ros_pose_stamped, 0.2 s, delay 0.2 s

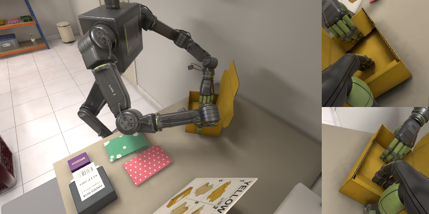R 483 -189 836, 1 4 -100, -5 100 4, 46, tips 15 16 124, 21 77 125, 4 77 126, -12 77 122, -27 80 109. L 479 19 817, 1 3 -100, -7 100 3, 96, tips 15 15 122, 21 -109 122, 4 -110 124, -12 -110 120, -28 -107 100. Base. Camera 441 -768 1460, -19 71 -67, 97 26 0
right_pose: {position: {x: 0.4832, y: -0.1887, z: 0.8364}, orientation: {x: -0.024, y: 1.000, z: 0.020, w: 0.004}}
right_gripper: {position: 0.0462}
right_thumb: {thumb_x: 0.0149, thumb_y: 0.0159, thumb_z: 0.1243}
right_index: {index_x: 0.0209, index_y: 0.0768, index_z: 0.1252}
right_middle: {middle_x: 0.0042, middle_y: 0.0774, middle_z: 0.1255}
right_ring: {ring_x: -0.0125, ring_y: 0.0773, ring_z: 0.1217}
right_little: {little_x: -0.0272, little_y: 0.0797, little_z: 0.1092}
left_pose: {position: {x: 0.4788, y: 0.0191, z: 0.8174}, orientation: {x: -0.036, y: 0.999, z: 0.016, w: 0.004}}
left_gripper: {position: 0.0960}
left_thumb: {thumb_x: 0.0147, thumb_y: 0.0152, thumb_z: 0.1216}
left_index: {index_x: 0.0210, index_y: -0.1086, index_z: 0.1225}
left_middle: {middle_x: 0.0042, middle_y: -0.1101, middle_z: 0.1238}
left_ring: {ring_x: -0.0122, ring_y: -0.1098, ring_z: 0.1203}
left_little: {little_x: -0.0283, little_y: -0.1070, little_z: 0.1005}
base: {forward: 0.0000, left: 0.0000, turn_left: 0.000}

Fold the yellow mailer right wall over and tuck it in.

right_pose: {position: {x: 0.4879, y: -0.1881, z: 0.8285}, orientation: {x: -0.020, y: 1.000, z: -0.009, w: 0.005}}
right_gripper: {position: 0.0433}
right_thumb: {thumb_x: 0.0149, thumb_y: 0.0180, thumb_z: 0.1243}
right_index: {index_x: 0.0214, index_y: 0.0764, index_z: 0.1258}
right_middle: {middle_x: 0.0041, middle_y: 0.0762, middle_z: 0.1256}
right_ring: {ring_x: -0.0125, ring_y: 0.0772, ring_z: 0.1217}
right_little: {little_x: -0.0272, little_y: 0.0796, little_z: 0.1092}
left_pose: {position: {x: 0.4761, y: 0.0208, z: 0.8069}, orientation: {x: -0.034, y: 0.999, z: 0.038, w: -0.003}}
left_thumb: {thumb_x: 0.0155, thumb_y: 0.0151, thumb_z: 0.1212}
left_index: {index_x: 0.0210, index_y: -0.1086, index_z: 0.1224}
left_middle: {middle_x: 0.0041, middle_y: -0.1108, middle_z: 0.1249}
left_ring: {ring_x: -0.0122, ring_y: -0.1101, ring_z: 0.1202}
left_little: {little_x: -0.0286, little_y: -0.1083, little_z: 0.0996}
base: {forward: 0.0000, left: -0.0001, turn_left: 0.000}
